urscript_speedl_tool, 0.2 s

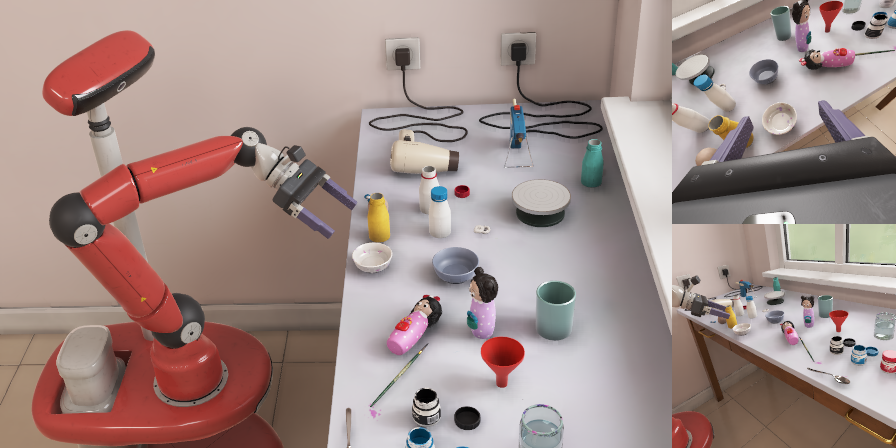R -83 1060 1506, 75 54 -38, -44 -1 -90, 92. Camera 1942, -5 58 81, 100 8 0

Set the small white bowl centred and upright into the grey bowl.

speedl(in_tool([0.012, -0.035, 0.074, 0.18, -0.62, -0.20]), a=5)
rq_move(42)
